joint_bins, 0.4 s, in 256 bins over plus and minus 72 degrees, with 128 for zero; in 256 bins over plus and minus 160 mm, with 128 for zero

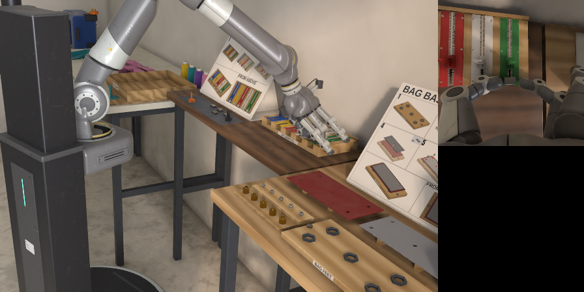R joints 38 26 -13 101 17 31 37, 536 -481 898, 40 -29 -87, -40 -91 12, 31, tips 0 -28 158, 30 117 163, 0 26 160, -30 117 164. Torso joints 620. Camera -727 -1152 1406, 72 59 -37, 65 -76 5

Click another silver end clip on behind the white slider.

115 117 121 135 119 131 141 51 128 128 128 128 129 127 128 128 128 128 132 124 128
